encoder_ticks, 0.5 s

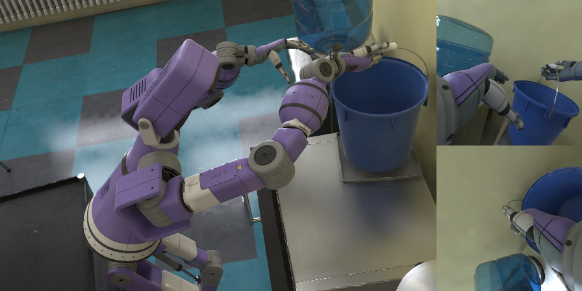R joints 132 8 -85 68 -118 35 -14, 681 181 440, 35 93 13, 77 -21 -60, 0, tips 64 96 80, 23 80 104, 4 84 111, -14 78 106. L joints 56 47 6 141 36 -84 84, 506 249 330, 70 -50 -51, -70 -62 -35, 96, tips 15 12 123, 21 -106 124, 4 -106 125, -13 -107 122. Torso joints 430. Camera 346 -1193 1457, -7 71 -70, 98 -7 -17
3545,2137,1080,2819,703,2446,1889,0,64,96,80,23,80,104,4,84,111,-14,78,106,2685,2587,2120,3647,2455,1092,3008,96,15,12,123,21,-106,124,4,-106,125,-13,-107,122,430

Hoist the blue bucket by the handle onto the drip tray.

3543,2134,1078,2816,700,2444,1887,0,64,96,80,24,80,105,4,84,111,-14,78,106,2685,2587,2121,3647,2455,1092,3008,96,15,12,123,21,-106,124,4,-106,125,-13,-107,122,430
